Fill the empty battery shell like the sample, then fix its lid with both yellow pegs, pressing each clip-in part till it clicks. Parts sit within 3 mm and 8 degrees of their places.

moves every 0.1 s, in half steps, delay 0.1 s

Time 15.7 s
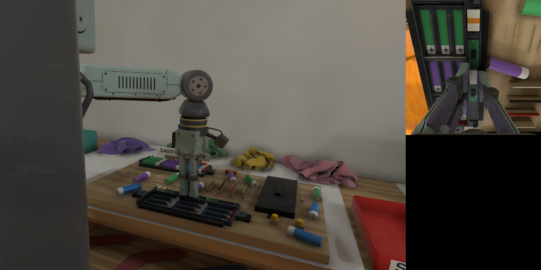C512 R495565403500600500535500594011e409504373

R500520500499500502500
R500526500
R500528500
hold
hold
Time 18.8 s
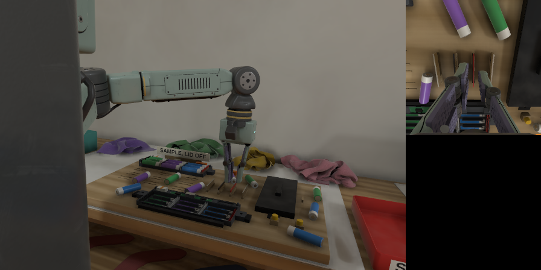C512 R523560419500600500594500466015e439509386

hold
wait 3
R498506499
R498514499
R498522499
R501524498
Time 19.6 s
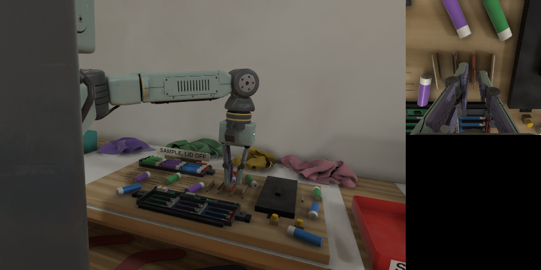C512 R523562419500600500594500466015e439509386

R500520500
R500514500500500500485
R500508500
R500504500
hold
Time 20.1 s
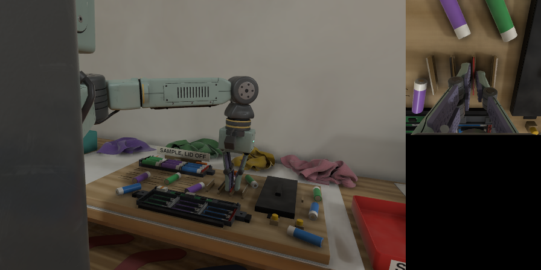C512 R523566419500600500594500466004e438511386

hold
hold
hold
hold
R500482500
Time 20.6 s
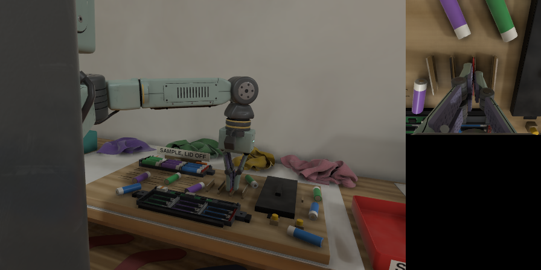C512 R523566419500600500594500466001e438512386

R499464494
R497456472
R494462441
R490476404e471494492
R486492381e466502491
